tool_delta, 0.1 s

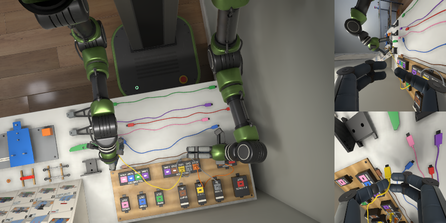R -180 1328 -60, 12 98 -14, 15 12 98, 1, tips 0 -10 128, 12 10 131, -12 5 129. L 75 1246 -51, -97 25 -1, 25 97 -5, 15, tips 0 17 130, 12 -15 130, -12 -15 130. Base. Camera 1401, 0 100 8, 100 0 0

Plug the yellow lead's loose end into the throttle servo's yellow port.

R532495512488512490499t500503498i500494497m500500500 L500500500t500500500i500500500m500500500 B500500500
